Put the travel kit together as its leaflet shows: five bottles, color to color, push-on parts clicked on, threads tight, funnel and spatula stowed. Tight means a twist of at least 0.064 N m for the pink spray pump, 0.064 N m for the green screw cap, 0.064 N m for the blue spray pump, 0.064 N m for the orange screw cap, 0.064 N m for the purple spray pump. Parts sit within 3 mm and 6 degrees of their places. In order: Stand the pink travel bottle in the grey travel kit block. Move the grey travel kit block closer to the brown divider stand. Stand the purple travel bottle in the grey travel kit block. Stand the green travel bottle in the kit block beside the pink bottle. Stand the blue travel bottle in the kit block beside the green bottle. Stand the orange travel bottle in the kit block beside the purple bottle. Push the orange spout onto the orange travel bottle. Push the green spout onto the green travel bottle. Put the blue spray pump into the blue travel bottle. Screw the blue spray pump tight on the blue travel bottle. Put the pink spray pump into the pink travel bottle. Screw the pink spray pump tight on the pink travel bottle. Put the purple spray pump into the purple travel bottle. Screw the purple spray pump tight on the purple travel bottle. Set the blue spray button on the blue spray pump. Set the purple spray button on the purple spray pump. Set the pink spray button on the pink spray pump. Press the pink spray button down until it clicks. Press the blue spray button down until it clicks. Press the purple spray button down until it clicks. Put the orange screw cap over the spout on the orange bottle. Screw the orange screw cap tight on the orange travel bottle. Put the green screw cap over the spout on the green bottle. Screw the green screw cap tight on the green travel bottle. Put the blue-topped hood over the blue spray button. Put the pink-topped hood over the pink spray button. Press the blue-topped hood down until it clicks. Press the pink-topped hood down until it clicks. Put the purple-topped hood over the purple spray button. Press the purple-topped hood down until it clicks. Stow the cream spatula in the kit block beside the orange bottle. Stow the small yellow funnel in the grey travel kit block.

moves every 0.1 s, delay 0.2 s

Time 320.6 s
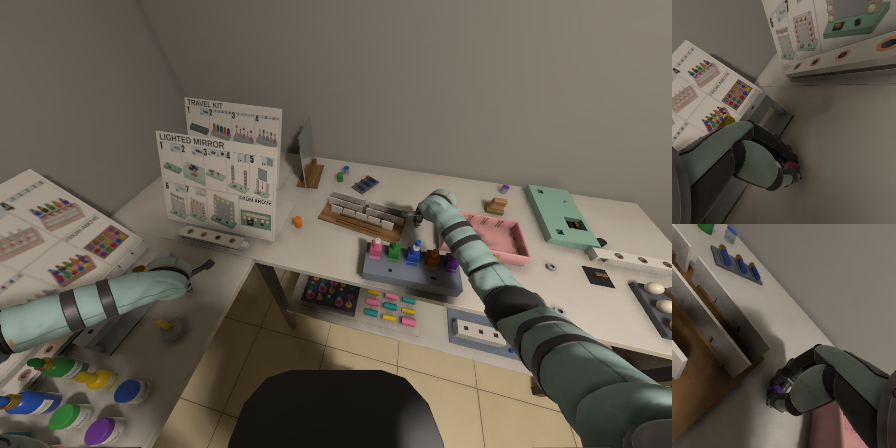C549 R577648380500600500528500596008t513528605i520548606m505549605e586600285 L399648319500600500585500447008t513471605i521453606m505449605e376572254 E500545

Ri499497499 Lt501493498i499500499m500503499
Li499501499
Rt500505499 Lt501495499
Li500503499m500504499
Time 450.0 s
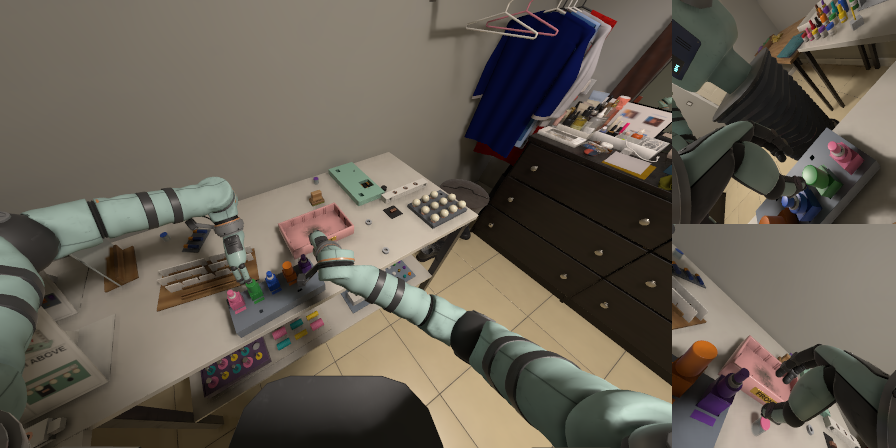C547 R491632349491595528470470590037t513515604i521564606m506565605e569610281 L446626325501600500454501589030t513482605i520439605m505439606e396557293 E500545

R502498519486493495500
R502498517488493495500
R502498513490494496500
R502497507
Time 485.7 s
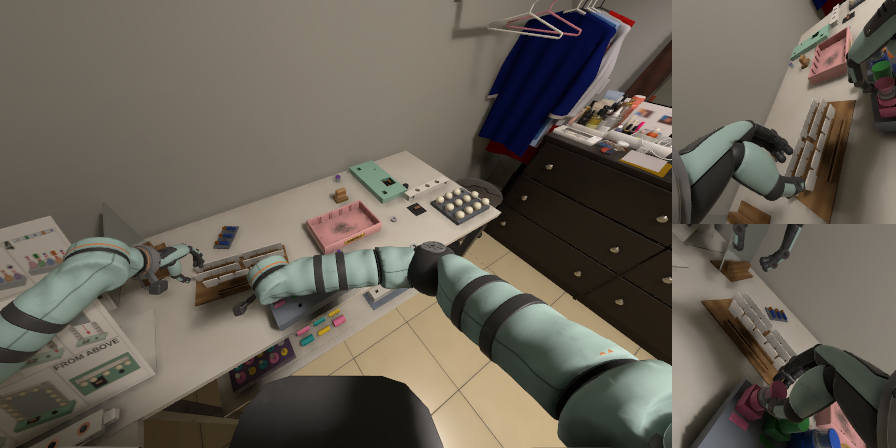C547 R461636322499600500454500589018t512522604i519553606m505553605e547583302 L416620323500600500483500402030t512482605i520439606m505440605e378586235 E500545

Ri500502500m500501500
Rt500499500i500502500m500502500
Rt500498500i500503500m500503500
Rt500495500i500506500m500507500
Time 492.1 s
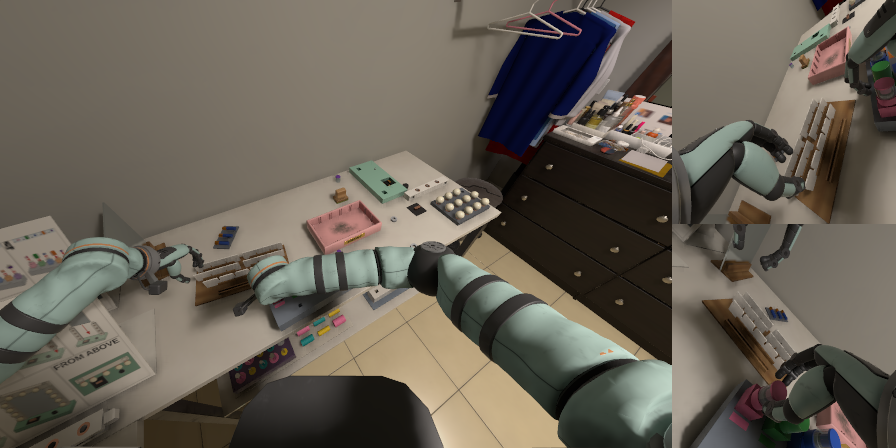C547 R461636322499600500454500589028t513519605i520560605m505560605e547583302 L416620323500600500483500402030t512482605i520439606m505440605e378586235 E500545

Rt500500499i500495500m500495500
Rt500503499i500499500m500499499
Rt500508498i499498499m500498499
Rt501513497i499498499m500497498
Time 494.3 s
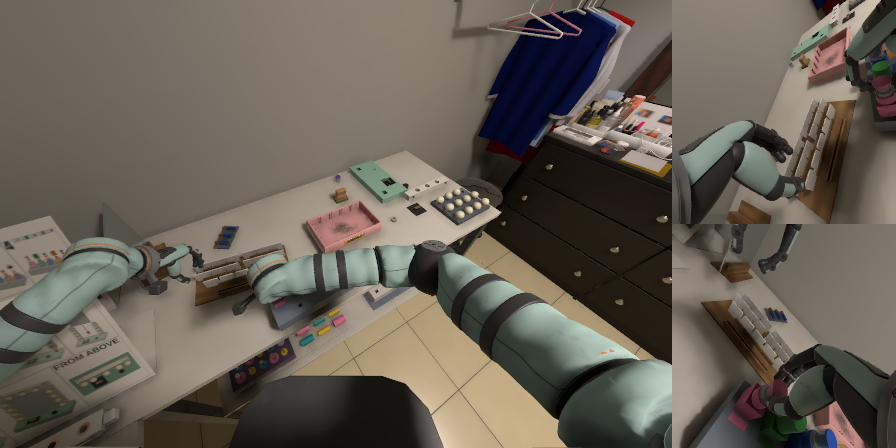C547 R462635322499600500454500589019t513524604i520555605m505556605e548583302 L416620323500600500483500402030t512482605i520439606m505440605e378586235 E500545

R501499499t500499500i500501500m500501500
Rm500501500
Rt500499500i500502500m500502500
Rt500498500i500503500m500503500
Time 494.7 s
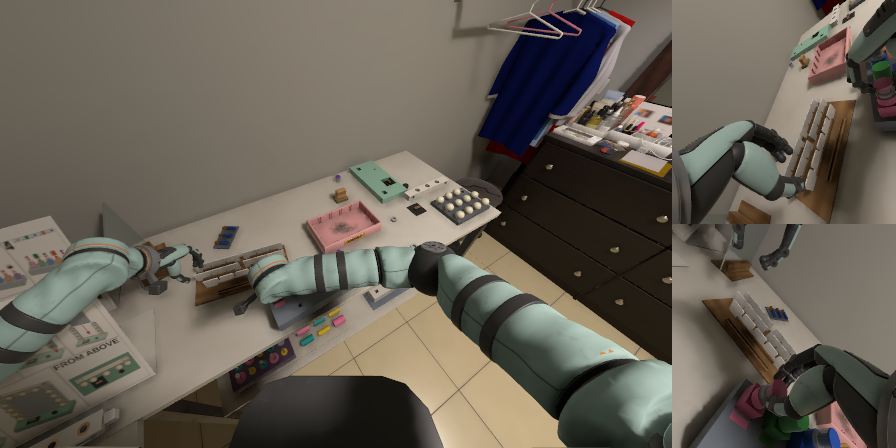C547 R462636322500600499454500589021t513523605i520556605m506557605e547583302 L416620323500600500483500402030t512482605i520439606m505440605e378586235 E500545

Rt500496500i500504500m500504500
Ri500502500
Rm500501500
hold
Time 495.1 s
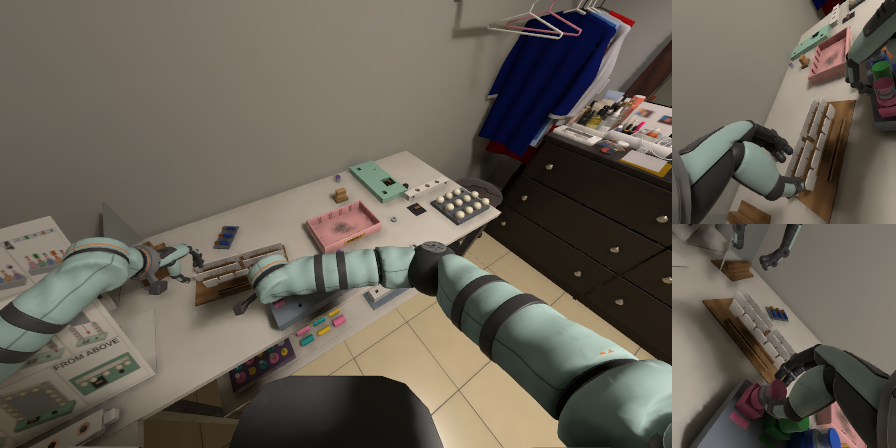C547 R462636322500600499454500589027t513520605i520560605m506560605e547583302 L416620323500600500483500402030t512482605i520439606m505440605e378586235 E500545

hold
Ri500501500
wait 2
R501488499e499493504
R503478499e501488506
R512475501500501500500e511489508
R524475503500502500500e521490509
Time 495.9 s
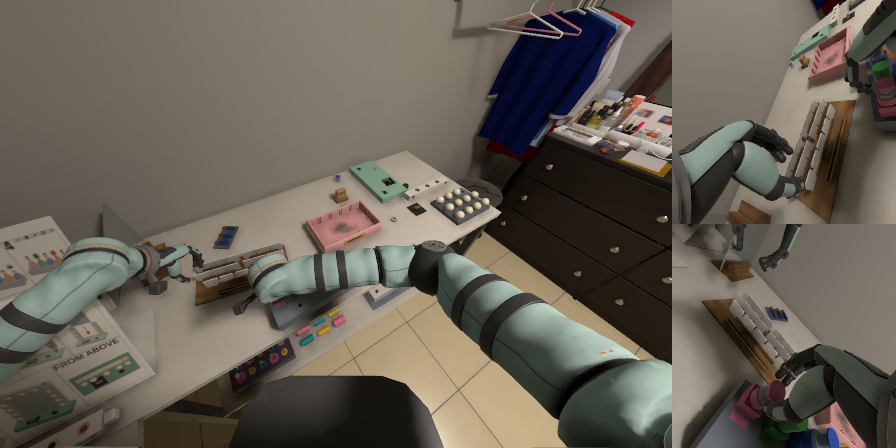C547 R461634322499600499454500589029t513519605i520561605m506561605e548582303 L416620323500600500483500402030t512482605i520439606m505440605e378586235 E500545

R538480506500503500500e534493509
R549485508500504500500e543494506
R553488508500504500500e547494503
R553488508500504499500
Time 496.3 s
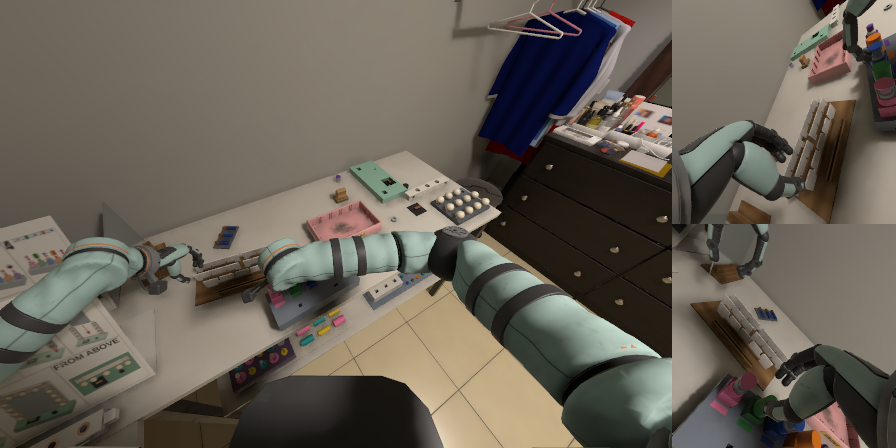C547 R472624324499600500456500590029t513519605i520561605m506561605e558577306 L416620323500600500483500402030t512482605i520439606m505440605e378585235 E500545

R553489508500505499500
R553488508500505499500
R553488508500504499500
R553489509500504500500
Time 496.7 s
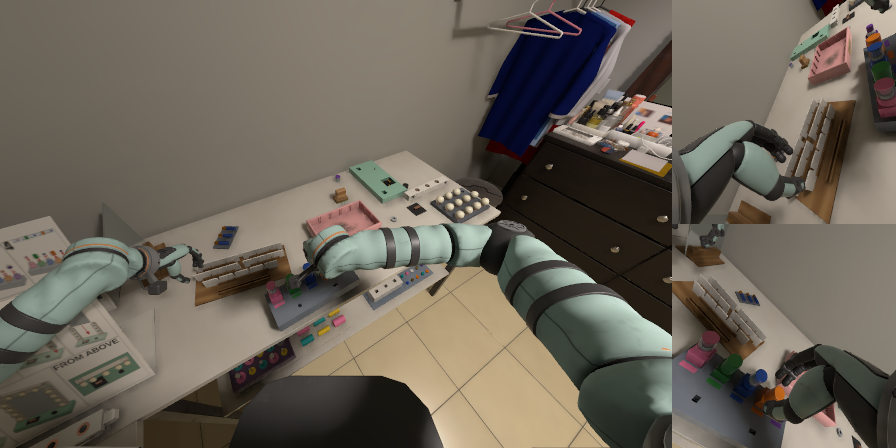C547 R494619328499600500462499593029t513519605i520561605m506561605e579574306 L416620323500600500483500402030t512482605i520439606m505440605e378586234 E500545

R553489509500504500500
R553488508500504499500
R553488508499504499500
R553489508499505499500
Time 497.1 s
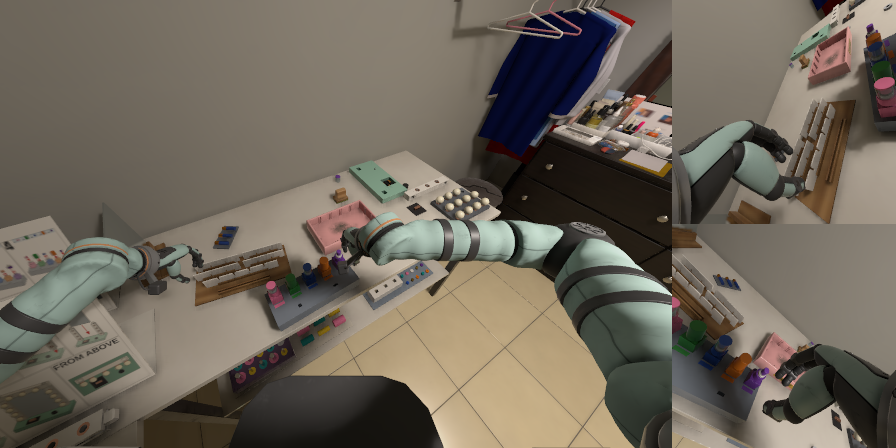C547 R520614333499600501469499595029t513519605i520561605m506561605e605567298 L415620323500600500483500402030t512482605i520439606m505440605e378586234 E500545

R552489509500505499500e537479473
R552488509500504500500e533477471
R552488508500504500500e530478469
R551488508500504500500
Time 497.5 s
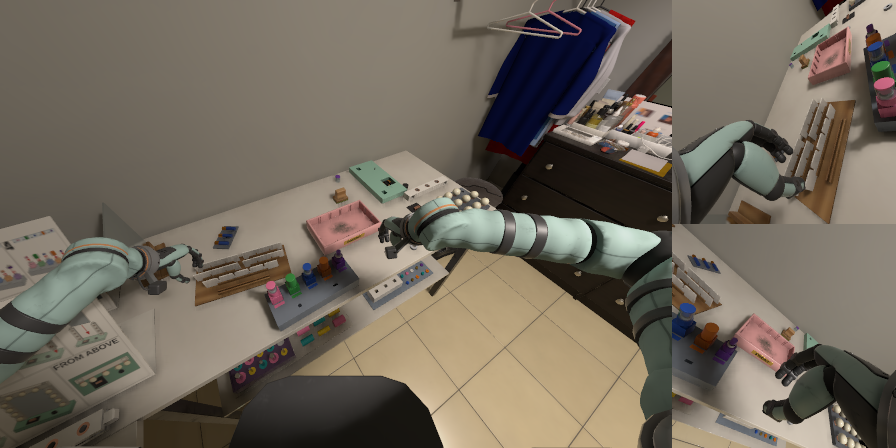C547 R541610336500600500474500597029t513519605i520561605m506561605e618561289 L415620323500600500483500402030t512482605i520439606m505440605e378586234 E500545

R547489508500504499500
R542490507500504499500
R532493504
R521494503500502500500
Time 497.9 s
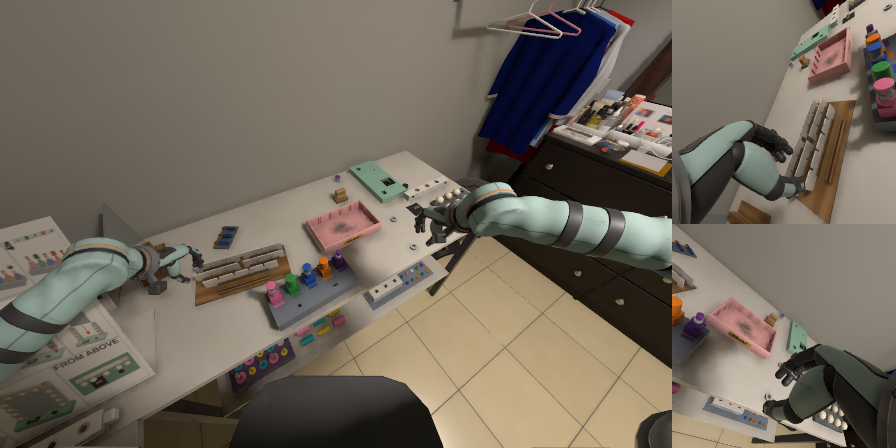C547 R565605341500600500481500598029t513519605i520561605m506561605e630550273 L415620323500600500483500402030t512482605i520439606m505440605e377586235 E500545

R510496501
hold
hold
R500499499
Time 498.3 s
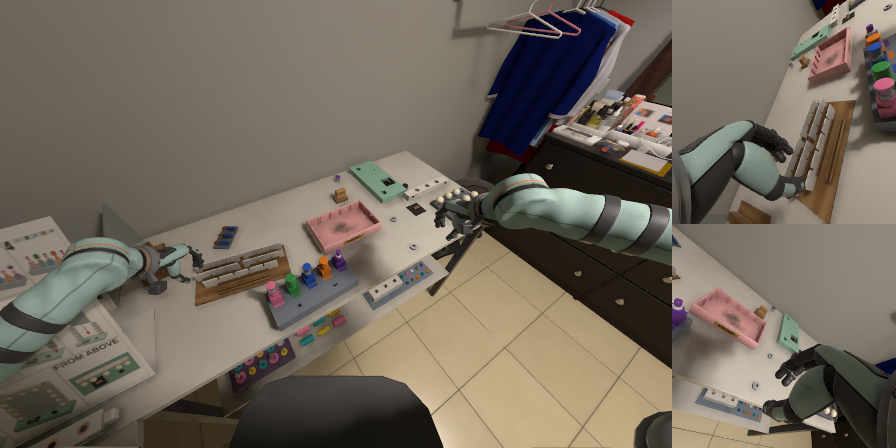C547 R573603342499600500483500599029t513519605i520561605m506561605e632548270 L415620323500600500483500402030t512482605i520439606m505440605e377586235 E500545

hold
B505495495
B514487486
B523478477
L506499505499500501500 B530469468
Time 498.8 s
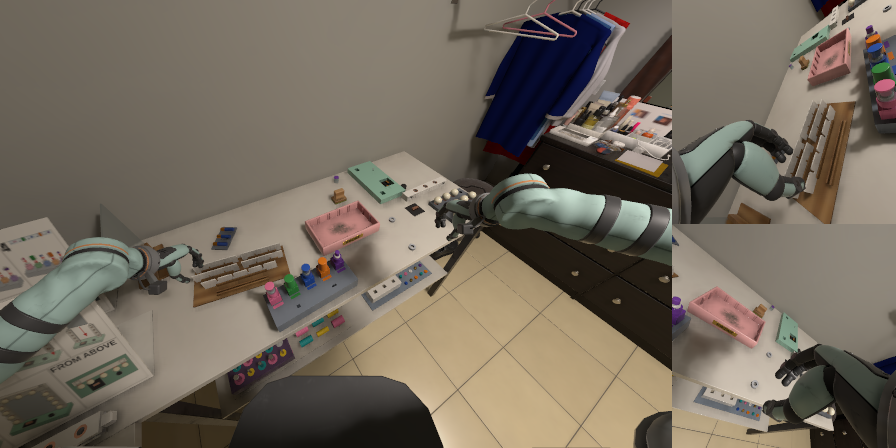C547 R573603343500600500483500599029t513519605i520561605m506561605e633548272 L416620323501600500483501402030t512482605i520439606m505440605e378586235 E500545

B536463462
B540459458
B542456455
B542456455
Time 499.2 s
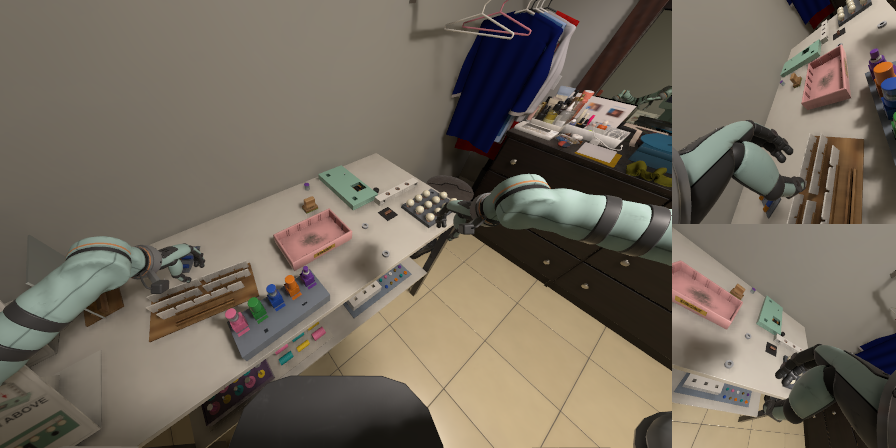C547 R574603342500600500483500599029t513519605i520561605m506561605e630548269 L416620323500600500483500402030t512482605i520439606m505440605e376586231 E500545

B539459458
B535464463
B529471470
B521479478
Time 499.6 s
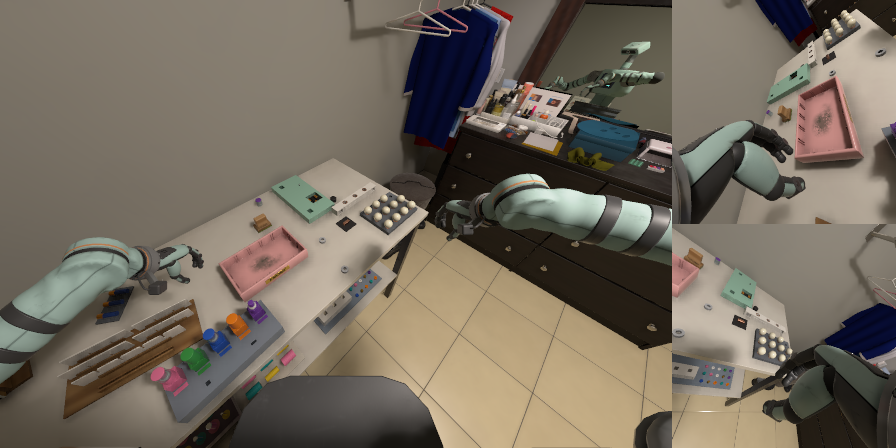C547 R573604341499600500483500599029t513519605i520561605m506561605e631547268 L415620322500600499483499402030t512482605i520439606m505440605e377585233 E500545

B512488487
B506495494
B509496493
B519491484
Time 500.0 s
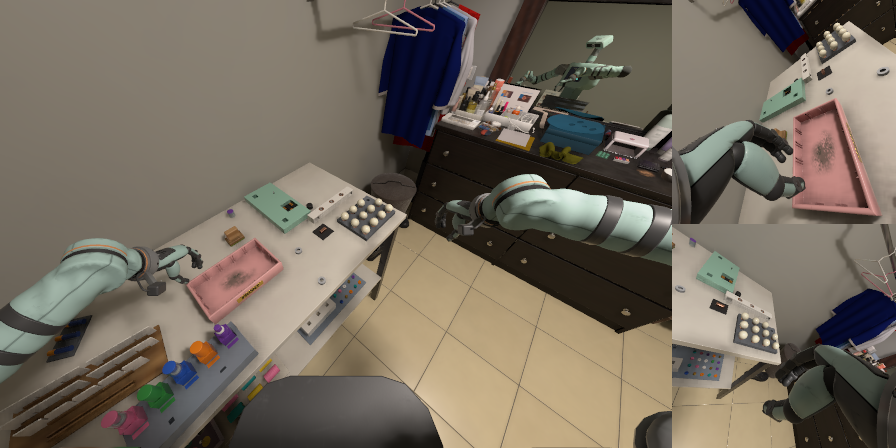C547 R572604341499600500483500599029t513519605i520561605m506561605e630547268 L414620321499600499483499402030t512482605i520439606m505440605e375585232 E500545

R502502505500500500500 B531484475
B541479467
B548475461
R504502504 B552472457
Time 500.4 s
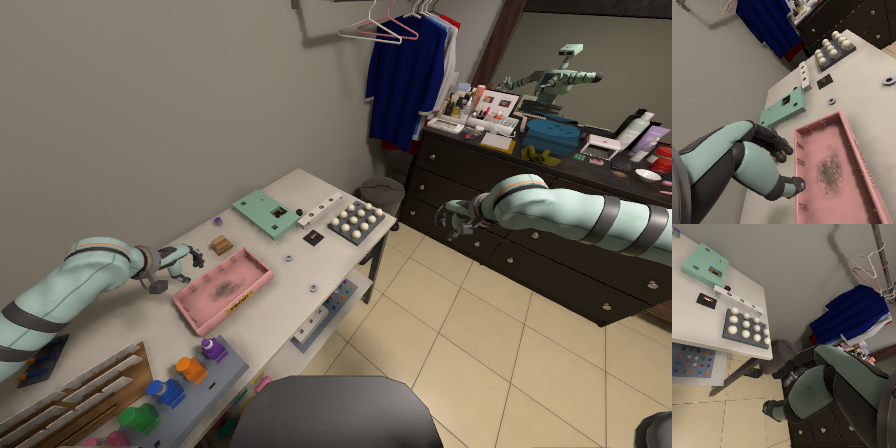C546 R574602344501600501483499599029t513519605i520561605m506561605e633548273 L416620324500600501483501402030t512482605i520439606m505440605e379586235 E500545

B554471456
B552472458
B547475461
R500497496 B540479466
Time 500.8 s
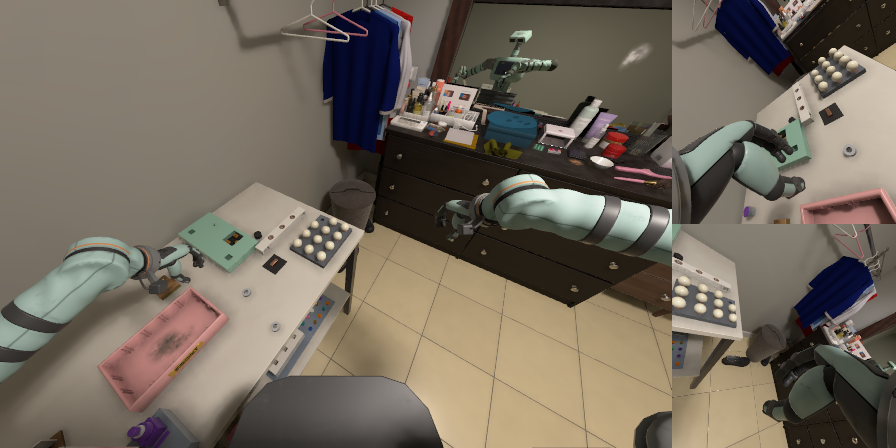C547 R573604342500600500483500599029t513519605i520561605m506561605e630548268 L415621322500600499483499402030t512482605i520439606m505440605e376586229 E500545

B532483473
B521489482
B509495492
hold
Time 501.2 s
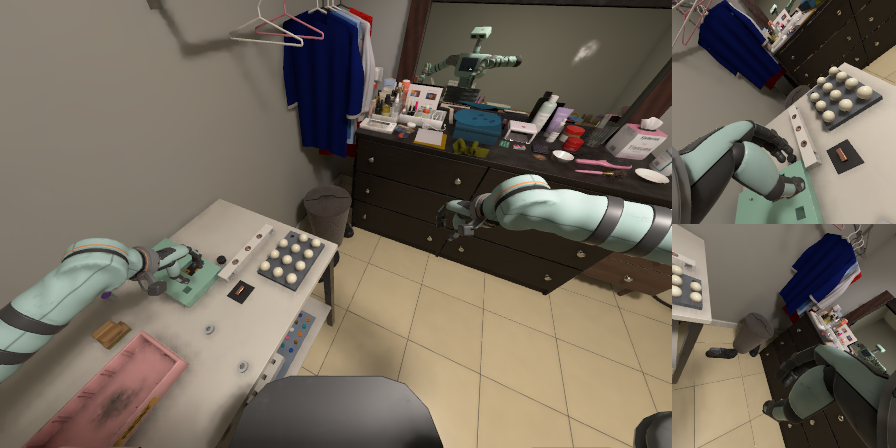C547 R573604341499600500483500599029t513519605i520561605m506561605e631547267 L415620321499600499483499402030t512482605i520439606m505440605e376585232 E500545

hold
hold
hold
hold
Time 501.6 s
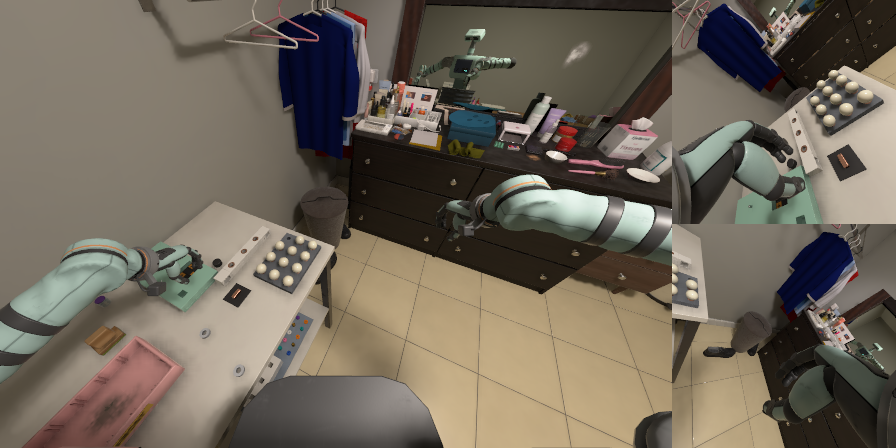C547 R573603342500600501483499599029t513519605i520561605m506561605e633547270 L415620323500600500483500402030t512482605i520439606m505440605e378585235 E500545

hold
hold
hold
hold
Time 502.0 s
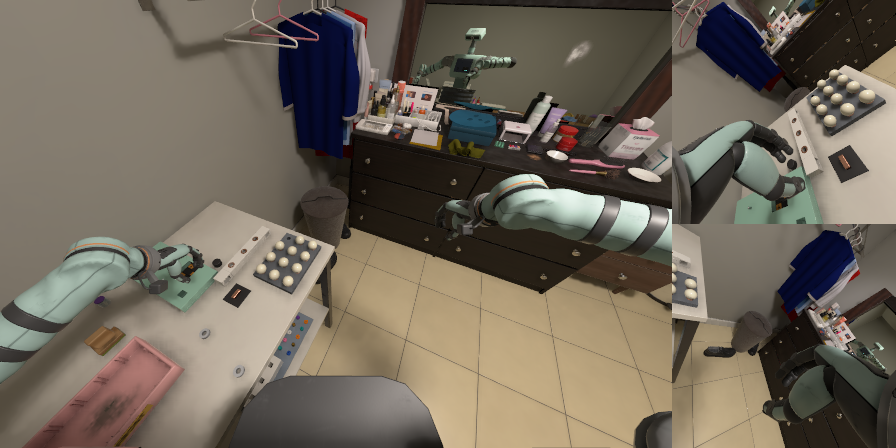C547 R573604342500600500483500599029t513519605i520561605m506561605e632548269 L415621323500600499483499402030t512482605i520439606m505440605e377586234 E500545

L499490498
L499480499
L496473499500498500500
L491469496500496500500t500501500i500499500m500498500
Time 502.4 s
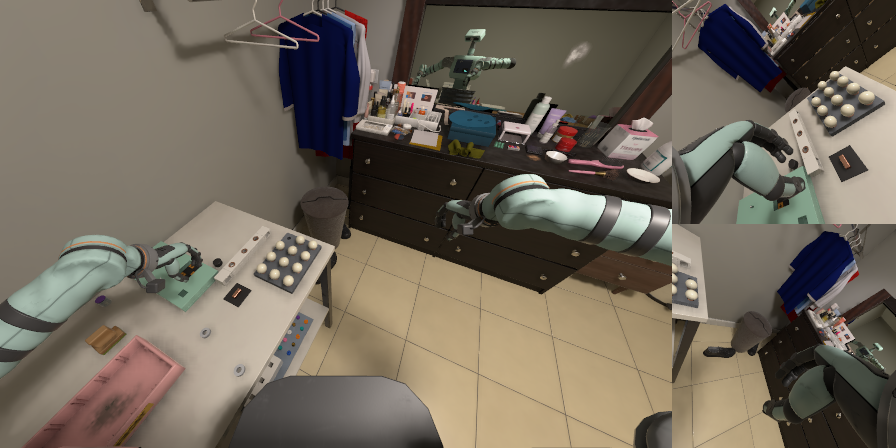C547 R573603342500600500483500599029t513519605i520561605m506561605e632548270 L415616323500600500483500402030t512482605i520439606m505440605e376583236 E500545

L480470491500491500500t500504500i500496500m500496500e491478489
L469475486500487500500e494483481
L463485484500485500500
L459494483500483500500
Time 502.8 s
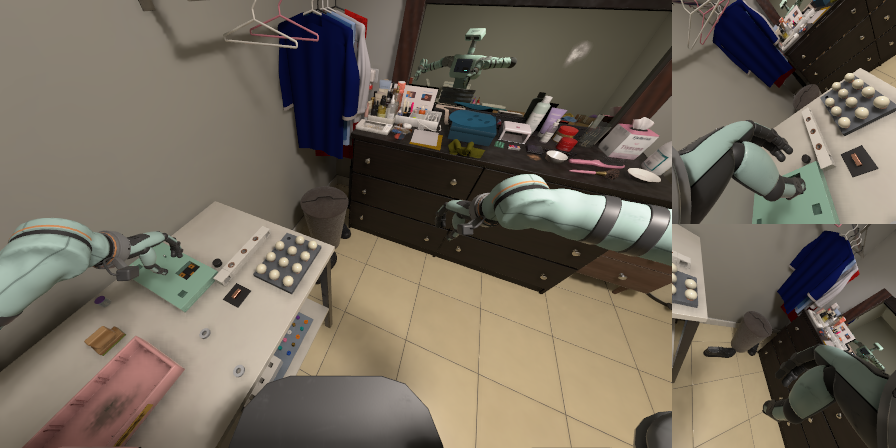C547 R573603342500600500483500599029t513519605i520561605m506561605e632548270 L408605320500600500493500400034t512484605i520437606m505437605e373575233 E500545

L457498483500482500500
L457499484500482501500
L457499487500482501500e504503483
L457499491500482501500e503503489
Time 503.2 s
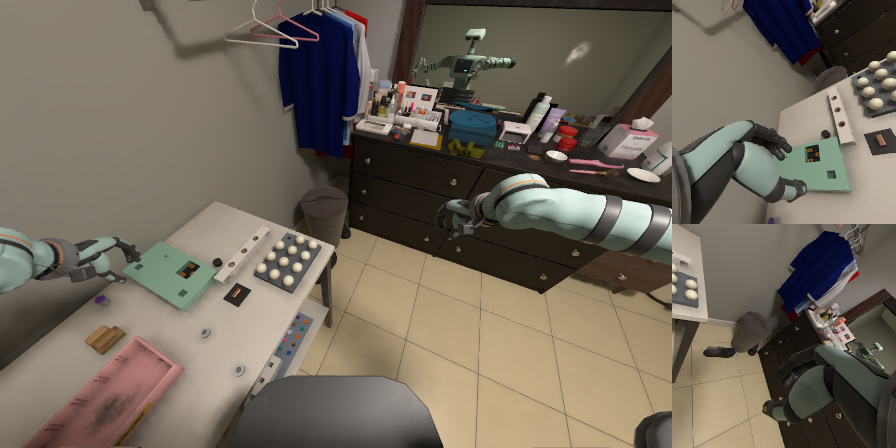C547 R573603342500600500483500599029t513519605i520561605m506561605e632548270 L390603313501600500519500402037t512486605i520435606m505436605e373572222 E500545

L457499495500482501500e501501496
L457500498500482501500e500500502
L457500503500481501500
L457499508500481500500
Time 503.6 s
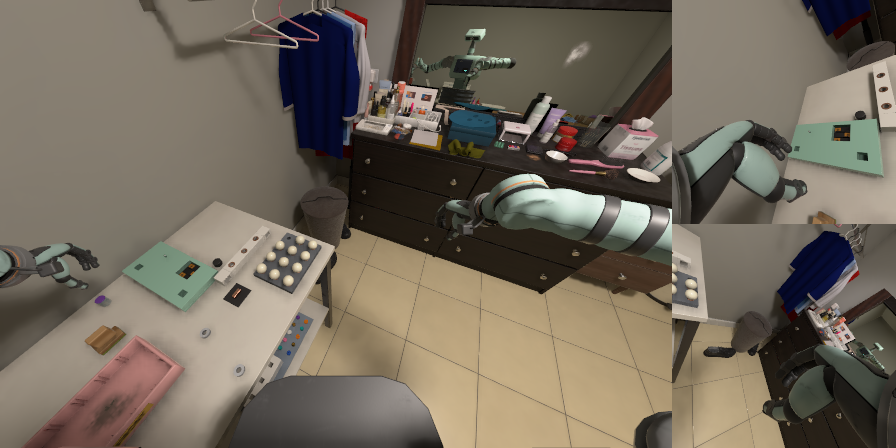C547 R573603342500600500483500599029t513519605i520561605m506561605e632548270 L371603310501600500544500410037t512486605i520435606m505436605e374573217 E500545

L457499512500482500500
L457499515500482501500
L457500517500482501500
L458502517500482501500
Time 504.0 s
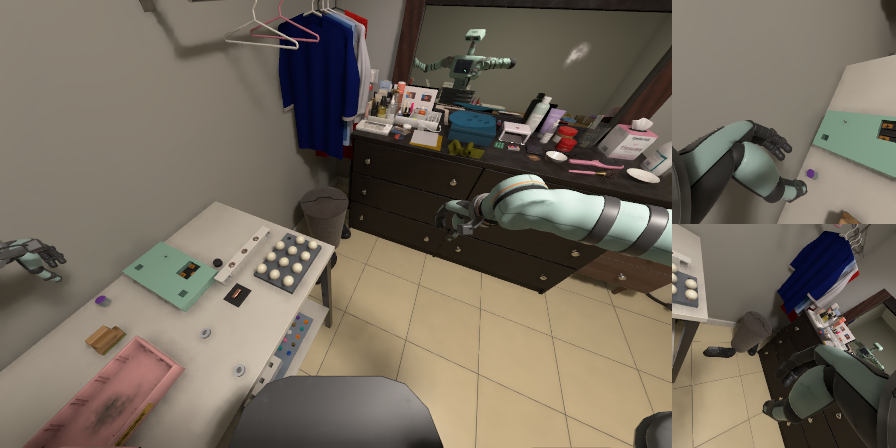C547 R573603342500600500483500599029t513519605i520561605m506561605e632548270 L352603315501600500567499426038t512486605i520435606m505436605e373571223 E500545

L461510515500483502500
L465520513500486502500
L476530509500490501500
L486536505501494501500
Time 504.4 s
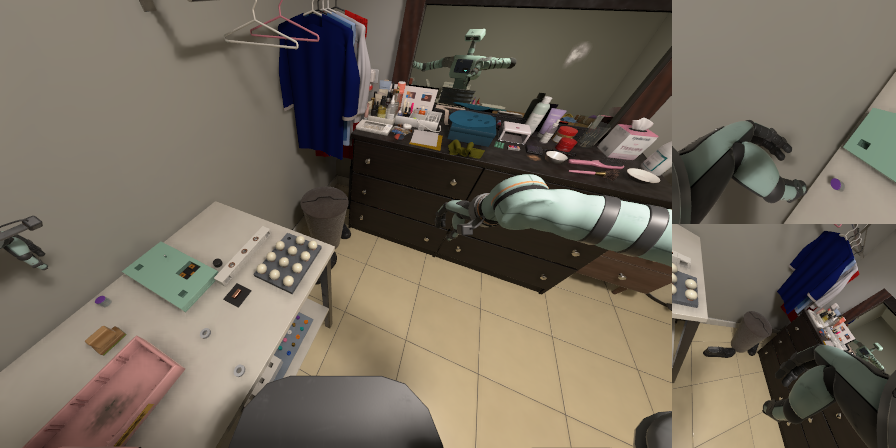C547 R573603342500600500483500599029t513519605i520561605m506561605e632548270 L334607322501600500584499446038t512486605i520435606m505436605e371569236 E500545

L494539502501497501500
L499541500
L501542500
L502541500
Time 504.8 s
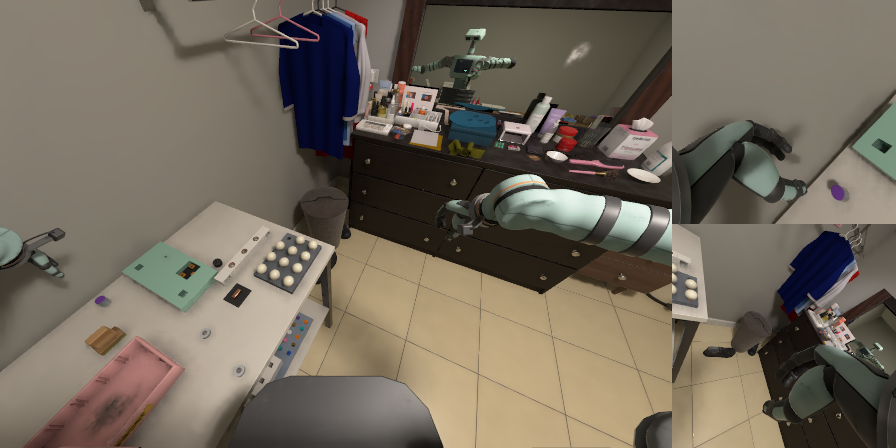C547 R573603342500600500483500599029t513519605i520561605m506561605e632548270 L328623324501600500588499453038t512486605i520435606m505436605e374576243 E500545

L501539499
L501535499
L501527499
L501518499
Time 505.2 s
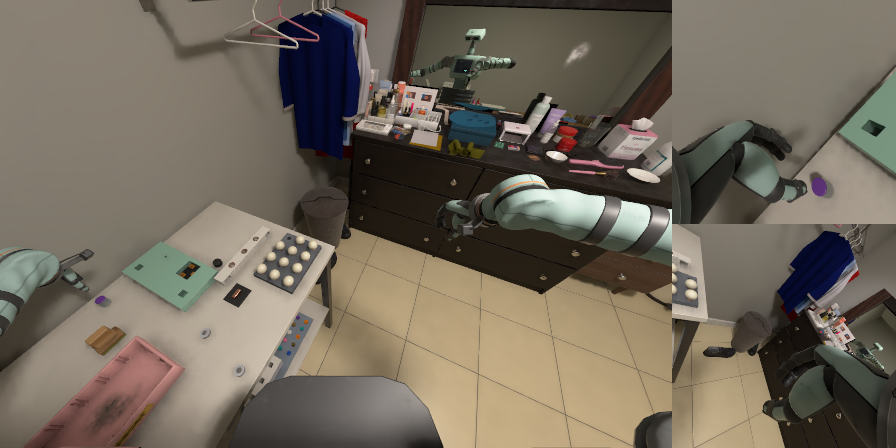C547 R573603342500600500483500599029t513519605i520561605m506561605e632548270 L328642325501600500588499453038t512486605i520435606m505436605e379585246 E500545

L501508499
hold
hold
hold
